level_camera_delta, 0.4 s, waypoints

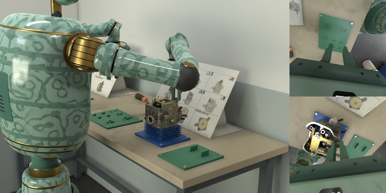R 127 430 1599, 1 100 1, 96 -1 -29, 12. L -140 394 1814, -1 100 1, -81 0 -58, 30. Base. Camera 606, 0 26 97, 100 -1 0

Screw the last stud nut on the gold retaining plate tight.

R500500499500498500515 L500500500500500500500 B500500500
